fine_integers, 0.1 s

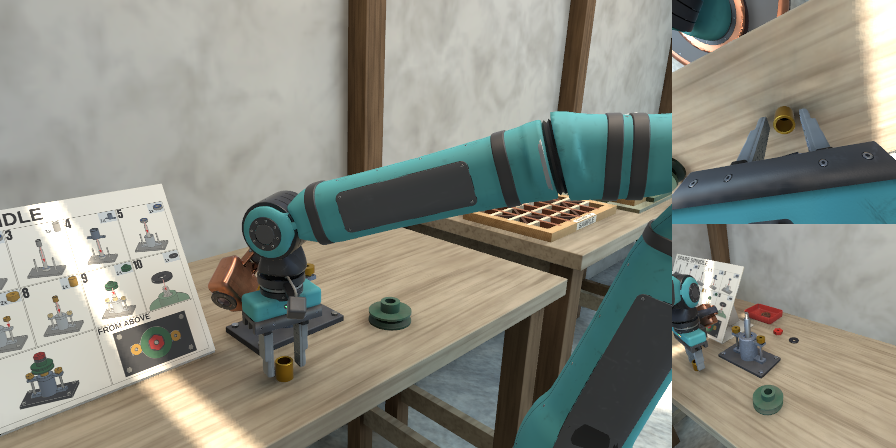R 337 200 27, 0 0 -100, 2 100 0, 43. Base. Camera -325 541 489, 80 -52 -31, -55 -84 0
33723,20002,2734,252,31411,-68,4300,0,0,0

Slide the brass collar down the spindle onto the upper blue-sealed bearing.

33761,19999,2544,252,31416,8,300,-5,7,0
